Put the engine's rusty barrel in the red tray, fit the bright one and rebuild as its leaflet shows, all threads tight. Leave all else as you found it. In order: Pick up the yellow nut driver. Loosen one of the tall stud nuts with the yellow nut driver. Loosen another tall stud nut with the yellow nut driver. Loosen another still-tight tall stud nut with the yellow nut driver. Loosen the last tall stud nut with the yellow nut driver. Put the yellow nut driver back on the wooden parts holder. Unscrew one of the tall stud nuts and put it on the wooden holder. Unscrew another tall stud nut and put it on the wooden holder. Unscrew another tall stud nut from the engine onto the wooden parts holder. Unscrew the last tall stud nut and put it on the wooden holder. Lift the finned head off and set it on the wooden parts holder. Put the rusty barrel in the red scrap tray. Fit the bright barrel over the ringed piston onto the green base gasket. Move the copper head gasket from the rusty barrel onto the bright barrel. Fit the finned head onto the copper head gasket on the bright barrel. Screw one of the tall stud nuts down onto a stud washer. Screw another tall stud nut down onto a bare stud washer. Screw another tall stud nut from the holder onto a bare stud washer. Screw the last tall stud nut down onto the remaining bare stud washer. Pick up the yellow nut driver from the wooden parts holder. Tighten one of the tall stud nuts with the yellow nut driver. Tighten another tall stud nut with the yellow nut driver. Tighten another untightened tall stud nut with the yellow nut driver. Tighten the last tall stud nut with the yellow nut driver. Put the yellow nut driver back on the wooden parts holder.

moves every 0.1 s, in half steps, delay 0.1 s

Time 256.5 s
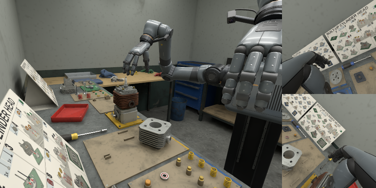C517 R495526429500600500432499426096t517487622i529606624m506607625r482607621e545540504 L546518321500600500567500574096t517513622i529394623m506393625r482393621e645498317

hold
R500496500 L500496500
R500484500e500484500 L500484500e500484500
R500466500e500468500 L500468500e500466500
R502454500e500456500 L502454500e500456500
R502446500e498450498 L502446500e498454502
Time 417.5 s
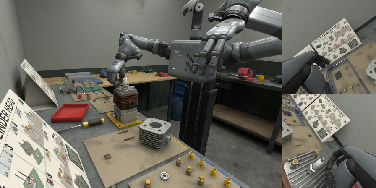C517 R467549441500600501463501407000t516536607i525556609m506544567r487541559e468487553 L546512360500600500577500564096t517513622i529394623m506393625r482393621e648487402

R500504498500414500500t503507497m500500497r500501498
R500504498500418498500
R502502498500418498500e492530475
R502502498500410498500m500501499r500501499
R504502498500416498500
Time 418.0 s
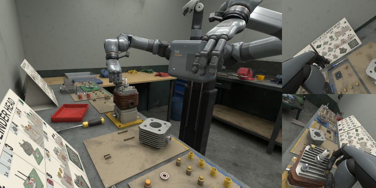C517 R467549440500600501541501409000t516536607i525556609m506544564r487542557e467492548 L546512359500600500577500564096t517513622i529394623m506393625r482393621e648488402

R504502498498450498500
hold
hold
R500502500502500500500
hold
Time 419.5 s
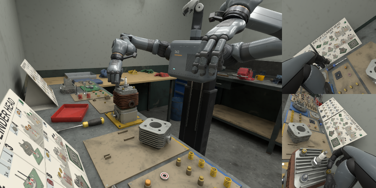C517 R467549441500600501469501405006t516531607i525561609m506545563r486543556e468490554 L546512359500600500577500564096t517513622i529394623m506393625r482393621e648488402

R502498502498594502500i500502500m500499505r500498505
R504498502498598502500t501500501i500501500m500498507r500499505
R504498502500598502500m500498507r500500506
R504498502500582502500m500500506r500499506
R502498502500546502500m500501504
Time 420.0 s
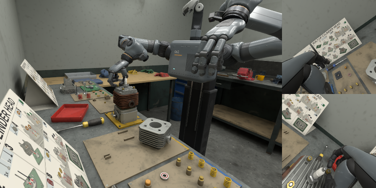C517 R467549442501600499410500456006t517530608i525562609m506543571r487542562e467493544 L546512359500600500577500564096t517513622i529394623m506393625r482393621e648488402

R500500502m500501503r500499503
hold
Rm500500501r500500501
hold
Rt500501500i500499500
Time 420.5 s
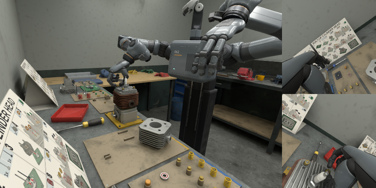C517 R467549442500600499405500468006t517530608i525562609m506544575r487540566e467494539 L546512360500600500577500564096t517513622i529394623m506393625r482393621e648488402

Rt500505500i499495500
R500500500
Ri499495500
Rt500503500i500500499
Rt501500499i500498499
R500500500502498500500t501503497i500495497m500500497r500500497
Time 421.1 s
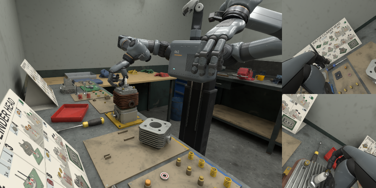C517 R467549442500600500405500467000t517535608i525559609m506544575r487540567e467494539 L546512359500600500577500564096t517513622i529394623m506393625r482393621e648488402

Rt501506496i499491496
R500500500500498500500m500500497r500500497
Rt501507497i499492496m500500497r500500497e500492504
R502500502500494500500t502508497m500500497r500500497
R500500500500464500500i499492496m500500497r500500497
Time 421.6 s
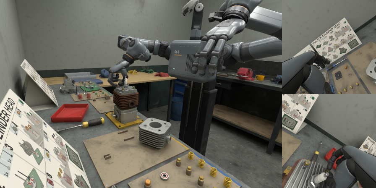C517 R467549442500600500406500466000t517535607i525556608m506544571r487540563e467493539 L546512359500600500577500564096t517513622i529394623m506393625r482393621e648488402

R498502498500426498500m500500497r500500497
R498502500500406498500e502496570
R498502498500402498500i499491496m500500497r500501498
R500502498500406498500
R500502498500410498500
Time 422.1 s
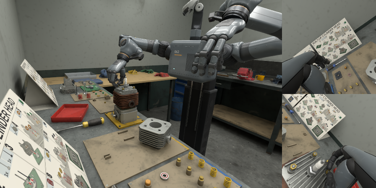C517 R467549441500600501453501412000t516536607i525556609m506544566r487541558e467492554 L546512360500600500577500564096t517513622i529394623m506393625r482393621e648487402

R500504498500414498500i499491495m500501498r500501499
R500504498500416498500
R502504498500416500500
R502502496500410500500e493540458
R504502496500412498500
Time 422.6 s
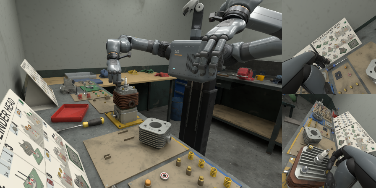C517 R467549440499600500531501405000t516536607i525556609m506545563r487542557e467495549 L546512359500600500577500564096t517513622i529394623m506393625r482393621e648488402

R504502498500446496500
hold
R502502500502498500500
hold
Rt502506498i500494497r500501499
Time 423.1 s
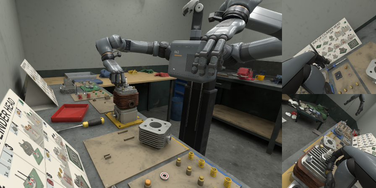C517 R467549440500600500560500420000t516535607i525556609m506545563r487542557e466499544 L546512360500600500577500564096t517513622i529394623m506393625r482393621e648488402

R500502500500504500500t501502499i500498499r500501500
R500502502500516500500t500499500i500501500r500499500
R498502502500548500500t500498500i500502500r500499501
R498502504500578502500t500498500i500502500
R499500506500590502500t500497500i500503500
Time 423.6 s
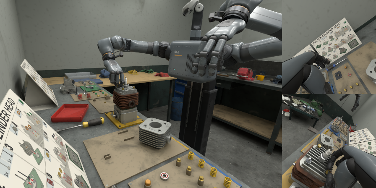C517 R466549440500600501539501408001t516534607i525557609m506545563r487542557e467496550 L546512359500600500577500564096t517513622i529394623m506393625r482393621e648488402

R500498504498588500500t500496500i500504500
R500500502498588500500t500498500i500504500e501504516
R500500502500592502500i500503500m500500501r500500501
R500500502500596502500m500499505r500499504
R502500504498598502500t501500501m500500506r500499505
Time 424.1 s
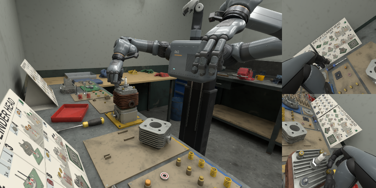C517 R467549441501600501457501410006t516531607i525562609m506545564r487542558e467495553 L546512360500600500577500564096t517513622i529394623m506393625r482393621e648488402

R504498504498598502500m500500506r500499506
R504498502500598504500m500500506r500499505
R502498502502572504500m500499505
R500498500502534502500r500500502
hold
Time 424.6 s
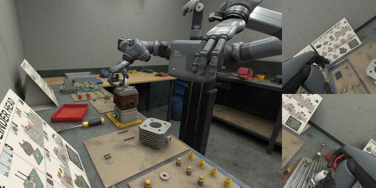C517 R468549442500600499406500466006t517531608i525563609m506544574r487540566e466498539 L546512359500600500577500564096t517513622i529394623m506393625r482393621e648488402

Rm500500501
hold
hold
Rt500503500i500496500
Rt500505500i499495500
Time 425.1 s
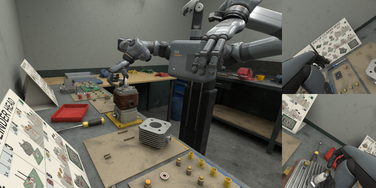C517 R467549442500600500405500468006t517531608i525563609m506544575r487540566e466498539 L546512359500600500577500564096t517513622i529394623m506393625r482393621e648488402

Ri499495500
R500500502t500503500i499495500
R500500502500498500500t500498499i500499499
Rt501502498i500496497m500500499r500500499
Rt501505496i499493495m500500497r500500497
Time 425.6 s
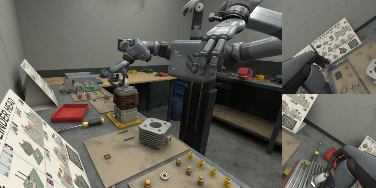C517 R467549442500600500406500467000t517534608i525558609m506544575r487540566e466498539 L546512359500600500577500564096t517513622i529394623m506393625r482393621e648488402

R502500502500498500500t501506497
R502500502500496500500m500500497r500500497
R502500500500490500500t501506498i499492496m500500497r500500497
R500500500500456500500m500500497r500500497e499490538
R498502498500420498500t502507498i499491496m500500497r500500497
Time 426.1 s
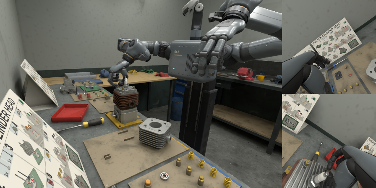C517 R467549442500600500409500459000t517536606i525556608m506544570r487540562e466497542 L546512359500600500577500564096t517513622i529394623m506393625r482393621e648488402

R498502500500404498500m500500497r500500497
R498502500500402498500t502508497m500500497
R498504498500406498500t502507497i499491495m500500497r500501498e505488538
R500504498500408500500
R500502498498410500500m500501498r500501499
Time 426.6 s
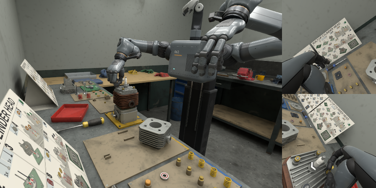C517 R467549441500600501472501404000t516536607i525556609m506544566r487541558e467495555 L546512360500600500577500564096t517513622i529394623m506393625r482393621e648488402

R500502496500414498500
R500502496500412498500m500501498r500501499
R502502496500406498500
R502502496500422498500
R502502498500460498500
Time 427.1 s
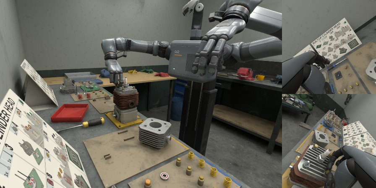C517 R467549440500600500552500415000t516535607i525556609m506545563r486542557e466500545 L546512360500600500577500564096t517513622i529394623m506393625r482393621e648488402

hold
hold
R500502500500504500500t502506498i500494496
R500502500500514500500t501502499i500498499
R498502500502546500500t500499500i500501500
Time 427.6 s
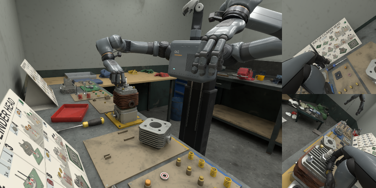C517 R467549440500600500558500419000t516535607i525556609m506545563r486542557e466500545 L546512360500600500577500564096t517513622i529394623m506393625r482393621e648488402

R496502502502576500500t500498500e506464548
R498502504500588502500t500498500i500502500
R500500506498588502500t500497500i500503500
R500498504498590500500t500496500i500504500e500512524
R500500504498594500500t500497500
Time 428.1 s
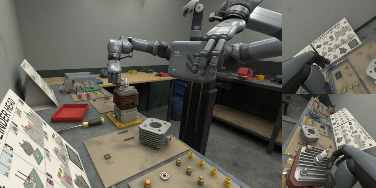C517 R467549441500600501492501400003t516532606i525559609m506545563r486542557e467495555 L546512359500600500577500564096t517513622i529394623m506393625r482393621e648488402

R500500504498598502500t500499500i500503500m500499502r500499502
R502500502500600504500t501500501m500499506r500499505
R502498500500600504500m500500507r500498506
R504498502500598502500m500500506r500499506 L502500498
R502498502500574502500m500500506r500499505e501500440
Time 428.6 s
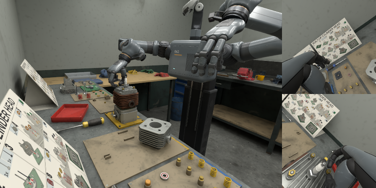C517 R467549442501600500416501446007t517530607i525563609m506544569r487540562e466499543 L546512359500600500577500564096t517513622i529394623m506393625r482393621e648487402

R500498502500534504500
Rm500500503r500500502
hold
hold
hold
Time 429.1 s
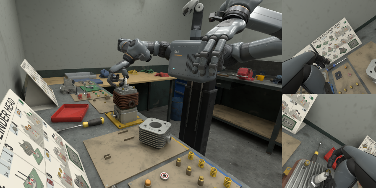C517 R467549442500600500405500468006t517530607i525563609m506544574r487540566e466499539 L546512360500600500577500564096t517513622i529394623m506393625r482393621e648488402

Rt500503500i500497500
Rt500505500i499495500
Rt500504500
Rt500503500i499495500
Rt500502500i500499500
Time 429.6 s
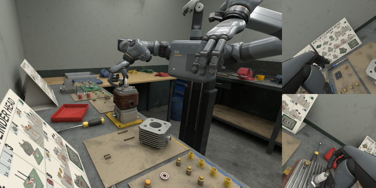C517 R467549442500600500405500467000t517534608i525558609m506544575r487540566e466499539 L546512359500600500577500564096t517513622i529394623m506393625r482393621e648488402

R502500500500498498500t501501499i500497498
Rt501504497i500494496m500500497r500500497
R500500500500498500500t501507496i499491495
Rt501506497m500500497r500500497
R502498500500490500500t501507497i499491496m500500497r500500497
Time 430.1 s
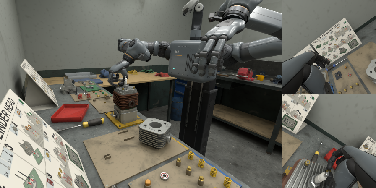C517 R467549442500600500406500466000t517536606i525556608m506544572r487540564e466499539 L546512359500600500577500564096t517513622i529394623m506393625r482393621e648488402

R500500500500456500500m500500497r500500497
R500500498500420500500t502507497m500500497r500500497
R498502500500404498500m500500497r500500497
R498502498500400498500e505486560
R500502498500402500500i499491495m500500497r500501498
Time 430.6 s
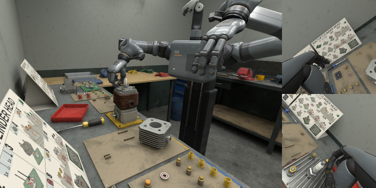C517 R467549441500600501449501414000t516536606i525556609m506544567r487540559e467497552 L546512360500600500577500564096t517513622i529394623m506393625r482393621e648487402

R500502498500406500500
R500502498500408498500
R500502496500408498500m500501498r500501499
R502502496500406498500
R502500496500406498500
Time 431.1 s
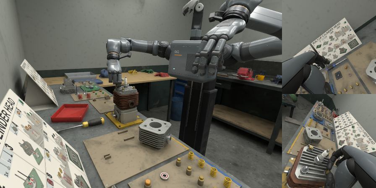C517 R467549440500600500533501406000t516536607i525556609m506545564r487542557e466498550 L546512360500600500577500564096t517513622i529394623m506393625r482393621e648487402

R502500496500430498500
R502500498
R502500500500494500500
hold
Ri499493495r500501499
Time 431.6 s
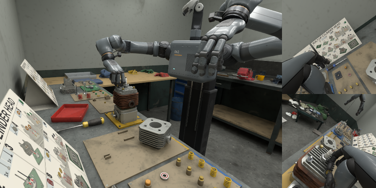C517 R467549440500600500560500420000t516535607i525555609m506545563r487542557e466501544 L546512359500600500577500564096t517513622i529394623m506393625r482393621e648487402

R500500500502502500500t501503499i500497498
R500500500500508500500t500499500i500501500r500499500
R498502502500536500500r500499501
R496502504500570502500t500498500i500502500e504470550
R498500504500586502500t500498500i500503500
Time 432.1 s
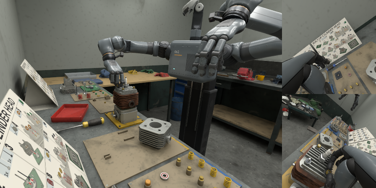C517 R467549440500600501536501407001t516534607i525557609m506545563r487542557e466498550 L546512359500600500577500564096t517513622i529394623m506393625r482393621e648488402

R500500504500588500500t500496500i500504500
R500500504498588500500t500497500i500504500e502502526
R500500504498592502500t500499500i500504500m500500502r500500501
R500500504498596502500t501500500i500502500m500499505r500499505
R502500502498598502500t501500501m500500506r500499505
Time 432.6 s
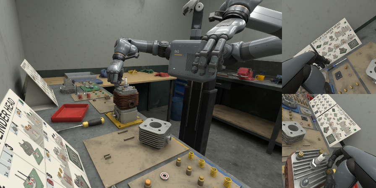C517 R467549441501600500454501411006t516531607i525562609m506545566r487541559e467497554 L546512360500600500577500564096t517513622i529394623m506393625r482393621e649487402

R502498502500600502500m500500506r500499506
R502498502500600502500m500500506r500499505
R502498502500584502500
R502498502502546502500m500499503r500500502
hold
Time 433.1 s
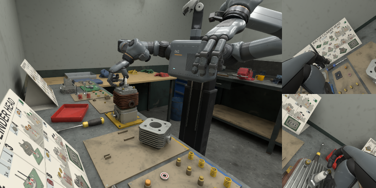C517 R468549442501600499406500465007t517530608i525563609m506544573r487540566e466500541 L546512359500600500577500564096t517513622i529394623m506393625r482393621e649487402

hold
R498500502
hold
Rt500504500i499496500
Rt500505500i499495500
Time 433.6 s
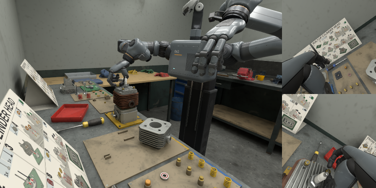C517 R467549442501600500405500467005t517531608i525562609m506544575r487540566e466500539 L546512359500600500577500564096t517513622i529394623m506393625r482393621e649487402

Ri499495500
Rt500503500i499495500
Rt500498499i500499499
Rt501502498i500496497m500500499r500500499
R502500500500498500500t501506496i499493495m500500497r500500497
Rt501508496i499492495
R502500502500498500500t501506497m500500497r500500497
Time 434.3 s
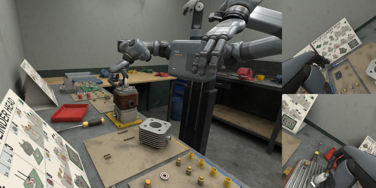C517 R467549442501600500406501467000t517535606i525557608m506544573r487540565e466500539 L546512359500600500577500564096t517513622i529394623m506393625r482393621e649487402

R502500502500496500500t502507498i500491496m500500497r500500497
R500500500500480500500m500500497r500500497
R500500500500444500500m500500497r500500497
R500502500500414498500t502507497m500500497r500500497e502490566
R498502498500404498500m500500497 Le500508498
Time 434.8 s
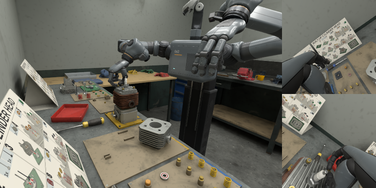C517 R467549442500600500419500441000t517536607i525556609m506544568r487540560e466499548 L546512359500600500577500564096t517513622i529394623m506393625r482393621e649487402

R500502498500402500500m500500497r500501498
R500502498500404500500
R500504498500406498500
R500502498500408498500m500501498r500501499
R500502496500408498500
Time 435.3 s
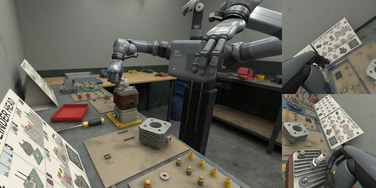C517 R467549441500600501495501400000t516536607i525556609m506544565r487541558e467498554 L546512359500600500577500564096t517513622i529394623m506393625r482393621e648488402

R502502496500406498500
R502502496500410498500
R502500498500442498500e498510458
R502500498500478498500
hold
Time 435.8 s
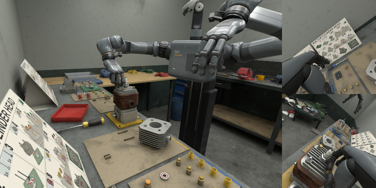C517 R467549440500600500560500420000t517535607i525556609m506545563r487542557e466501544 L546512359500600500577500564096t517513622i529394623m506393625r482393621e648488402

hold
R500502500502504500500t502506498i500494497r500501500
R500502500502514500500t501502499i500498499r500501500
R498502502502548502500t500499500i500501500r500499500
R496502504500580502500t500498500r500499500
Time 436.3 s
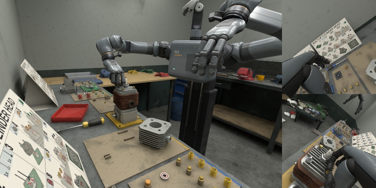C517 R467549440500600501553500415000t516535607i525556609m506545563r486543557e466500547 L546512359500600500577500564096t517513622i529394623m506393625r482393621e648488402

R499502506498592500500t500498500i500502500
R500500506498592500500t500497500i500503500
R500500504500594502500t500496500i500504500e501508514
R500500502500596502500t500498500i500504500
R500500502498598502500i500502500
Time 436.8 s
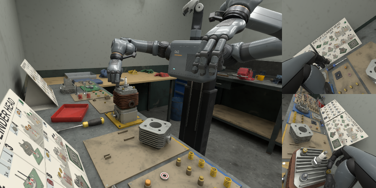C517 R467549441500600501480501402004t516531607i525560609m506545563r487542557e467497555 L546512360500600500577500564096t517513622i529394623m506393625r482393621e648488402

R502500504498600502500i500502500m500499505r500499504
R504500504498600502500t501500501i500501500m500500506r500498506
R504498502500596502500m500500506r500498506
R502498500502566502500m500500506r500500506
R500500500502526502500m500500505
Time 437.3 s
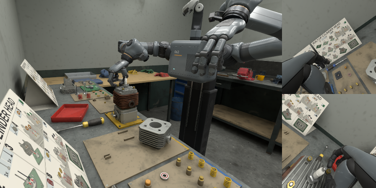C517 R468549442501600499407500462006t517530608i525563609m506544569r487540563e466502540 L546512359500600500577500564096t517513622i529394623m506393625r482393621e648488402

Rm500500504
Rr500500501
hold
R502500500m500500501
hold
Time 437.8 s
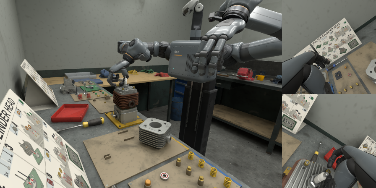C517 R467549442500600500406500467006t517530608i525563609m506544574r487540566e466502539 L546512360500600500577500564096t517513622i529394623m506393625r482393621e648488402

R504500500
R502500500
hold
hold
hold
